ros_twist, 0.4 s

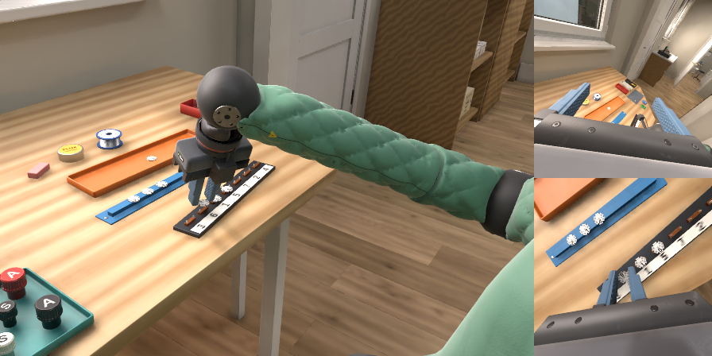R 745 48 39, 35 10 -93, 23 -97 -2, 19. L 704 237 403, 89 -41 -22, -39 -91 13, 110. Camera 17 237 481, 81 -34 -48, -36 -93 5

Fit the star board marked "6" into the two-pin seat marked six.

right_twist: {linear: {x: -0.001, y: 0.000, z: -0.017}, angular: {x: -0.02, y: 0.01, z: -0.01}}
right_gripper: {position: 0.016}
left_twist: {linear: {x: 0.000, y: 0.000, z: 0.000}, angular: {x: 0.00, y: 0.00, z: 0.00}}
left_gripper: {position: 0.110}
